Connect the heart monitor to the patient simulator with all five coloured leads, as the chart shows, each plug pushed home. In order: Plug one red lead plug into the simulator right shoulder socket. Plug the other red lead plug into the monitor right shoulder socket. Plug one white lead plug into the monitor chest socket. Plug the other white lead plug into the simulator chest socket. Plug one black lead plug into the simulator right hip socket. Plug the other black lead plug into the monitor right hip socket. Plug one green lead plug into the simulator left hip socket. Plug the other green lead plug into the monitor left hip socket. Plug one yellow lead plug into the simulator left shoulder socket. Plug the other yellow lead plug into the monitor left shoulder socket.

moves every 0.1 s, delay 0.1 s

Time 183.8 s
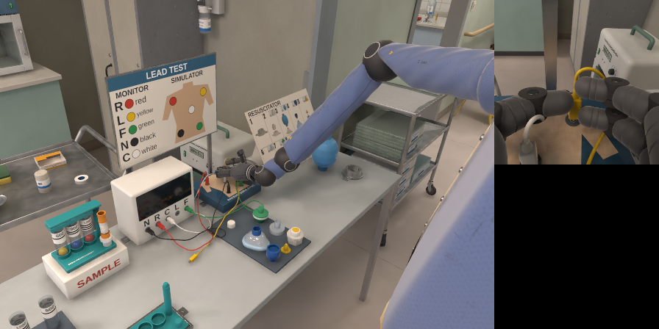C530 R481695589445534576580496560002t500485659i515507662m485512661e599571539

R501510498
R500499499
hold
R500499499
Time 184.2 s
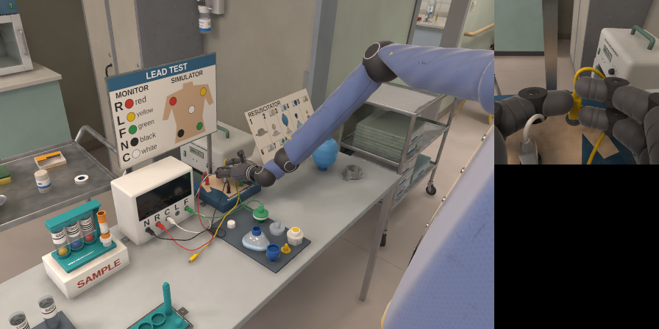C530 R481695589445534576580496560002t500485659i515507662m485512661e599571539

hold
R500499498
hold
R500500498
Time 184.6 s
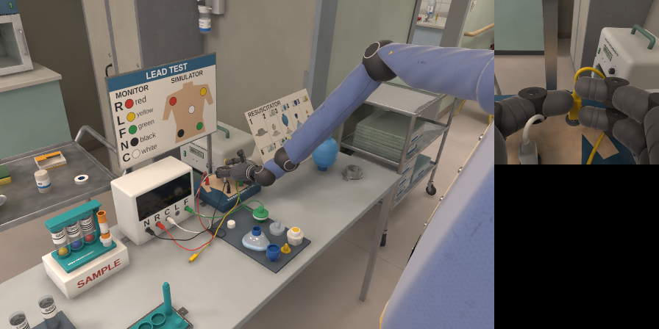C530 R481695589445534576580496560002t500485659i515507662m485512661e599571539

R500502498
R500504498
R500506498
R500508498
R500510498
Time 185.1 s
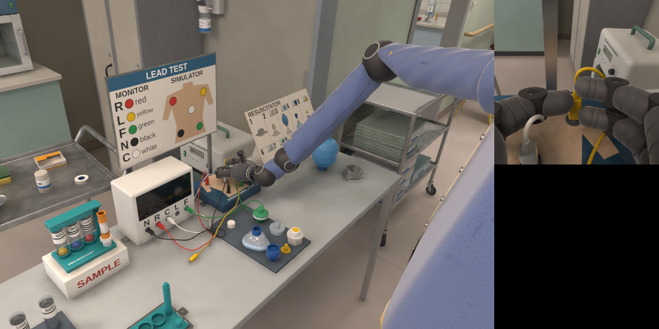C530 R481695589445533576580496560002t500485659i515507662m485512661e599572539

R501511498
R500500500500500500500
R500499498
hold
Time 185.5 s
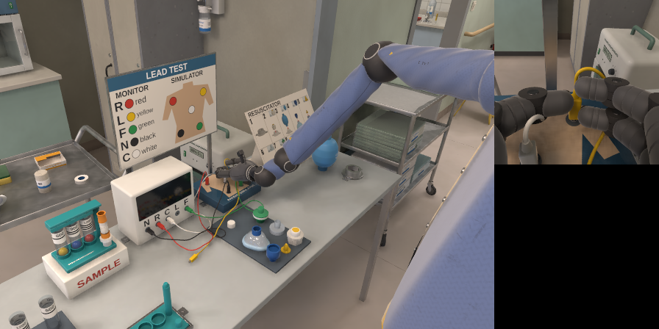C530 R481695589445534576580496560002t500485659i515507662m485512661e599572539

R500500498
hold
hold
hold
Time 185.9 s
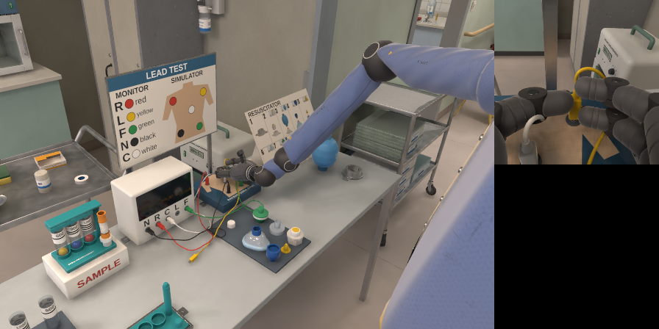C530 R481695589445533576580496560002t500485659i515507662m485512661e599571539

R501500497501500501500
R501500497502499502500
R501500497503499502500
R501500497503500502500
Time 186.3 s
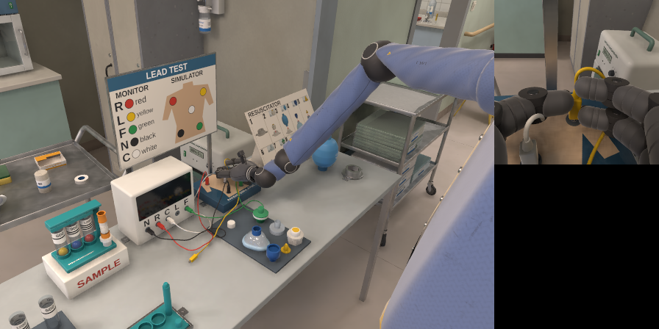C530 R481695588444531577580496560002t500486659i515507662m485512661e597571539

R501502497503500502500
R501504497
R500505498500500500500
R500507498
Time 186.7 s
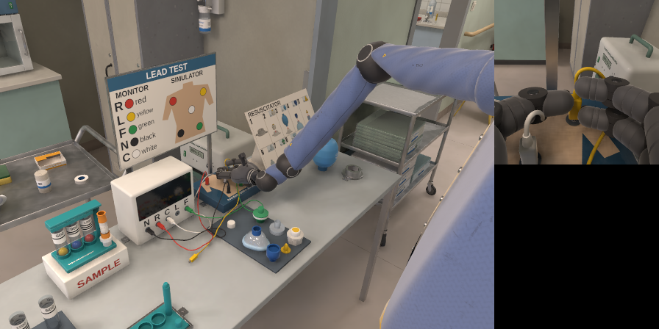C530 R481695588443527578580495560002t500486659i515507662m485512661e595572538

R501509498
R500510498
hold
hold
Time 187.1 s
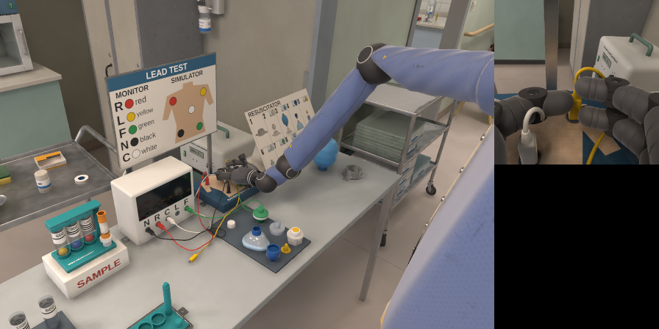C530 R481696588443527578580496560002t500486659i515507662m485513661e594573538

R500504498t500518488i500484490m500484491
R500501498t500511492i500492493m500491494
Rt500499498i500505497m500501498
R500500498t500493500i500512498m500507499
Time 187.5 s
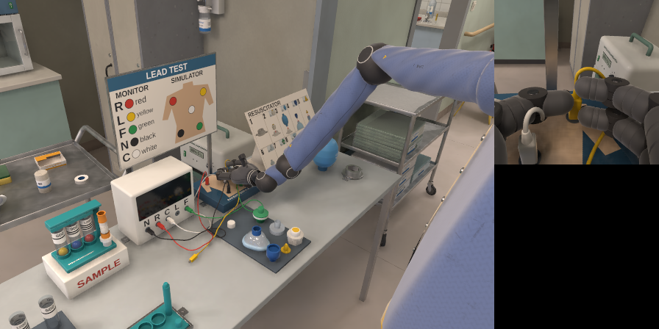C530 R481696588443528578580496560002t500486659i515508661m485512661e595573538

Rt500492501i500513500m500508500
R501498498t500493501
Rt500497500i500504501m500503501
Rt500500499i500501500
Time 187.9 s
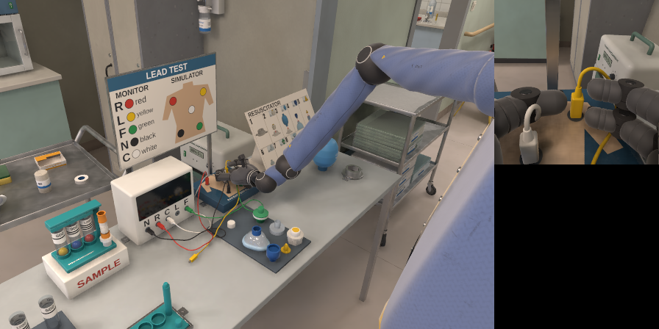C530 R481697588443528578580496560020t500478659i515521660m485520660e595573538

R501497499i500499500
R501497499
R501497499
Rt500500501
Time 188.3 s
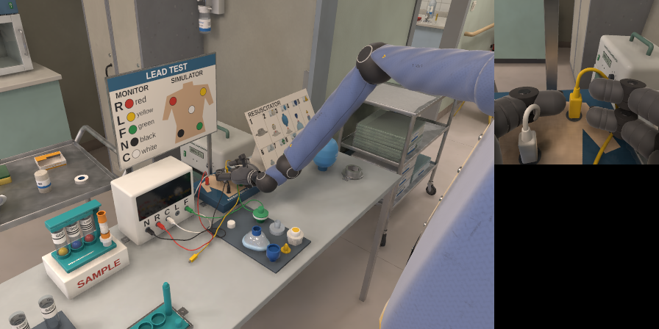C530 R482696588443528578580496560019t500479658i515520660m485521661e595572538

hold
hold
R504484494495501500500
R507470487488502500500t500498500i500503500m500502500
R507462477482503501500t500497500
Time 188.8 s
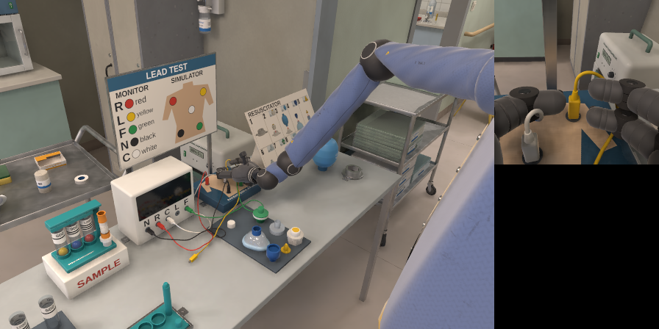C530 R483692587444532577581499559019t500478659i515520660m485521661e598571539

R504463466477503502500i500502500
R497470457475502503500
R493479452475502504500
R490485449475502504500
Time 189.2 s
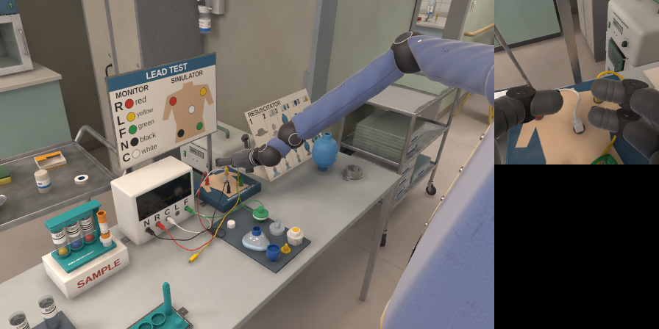C530 R483680571445553565582521552024t500476659i515522660m485522661e620566544

R490487449475503503500e507506500
R491488448475504502500e498503499
R491491448475505501500e492504498
R491496447476506499500e486505498
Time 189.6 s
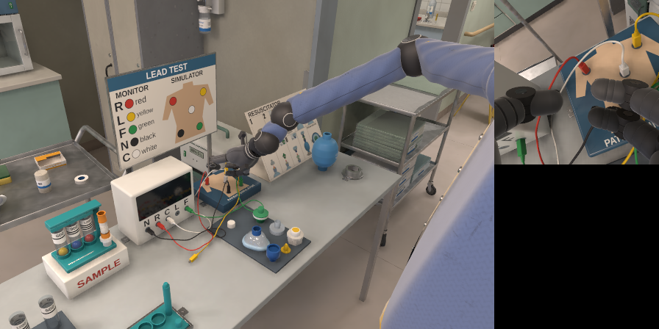C530 R478675546445571544583544533024t500475659i515522660m485522661e624569545

R490500447477507498500e477506495
R489504447478508496500
R490508447480509495500
R490512448481509494500
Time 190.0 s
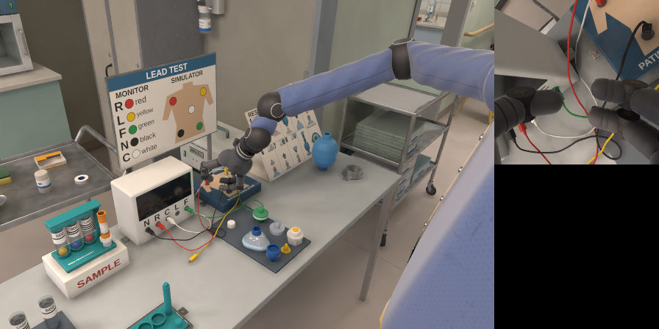C530 R474677524451584525587548508024t500475659i515522660m485523661e613572543

R490515449483509492500
R490518450484510491500
R490521450486511491500
R491522451487511490500e457515482
